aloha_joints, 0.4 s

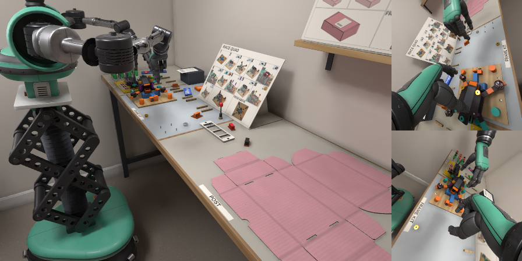R joints 89 61 -85 113 108 -60 -36, 426 -116 160, 1 0 -100, 13 99 0, 25, tips 15 19 125, 15 74 125, 6 43 75, -10 40 66, -21 39 60. L joints 98 63 -96 125 79 -48 9, 436 100 158, 9 1 -100, -56 83 -4, 90, tips 15 5 125, 24 -99 125, 6 -99 126, -10 -40 66, -22 -39 59. Torso joints 294. Base. Camera 62 -1199 494, 41 79 -47, 89 -46 -1
[1.704, 1.095, -1.682, 2.174, 1.385, -0.831, 0.154, 0.93, 0.015, 0.005, 0.125, 0.024, -0.099, 0.125, 0.006, -0.099, 0.126, -0.010, -0.040, 0.066, -0.022, -0.039, 0.059, 1.553, 1.058, -1.492, 1.966, 1.882, -1.040, -0.628, 0.26, 0.015, 0.019, 0.125, 0.015, 0.074, 0.125, 0.006, 0.043, 0.075, -0.010, 0.040, 0.066, -0.021, 0.039, 0.060, 0.294, 0.000, 0.000, 0.000]

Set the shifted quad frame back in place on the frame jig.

[1.700, 1.046, -1.675, 2.306, 0.914, -1.152, 0.993, 0.93, 0.015, 0.005, 0.125, 0.024, -0.099, 0.126, 0.006, -0.099, 0.126, -0.010, -0.040, 0.067, -0.021, -0.039, 0.059, 1.502, 0.760, -1.532, 1.803, 1.832, -0.994, -0.670, 0.26, 0.015, 0.019, 0.125, 0.015, 0.075, 0.125, 0.006, 0.043, 0.075, -0.010, 0.040, 0.067, -0.020, 0.039, 0.060, 0.292, 0.000, 0.000, 0.000]
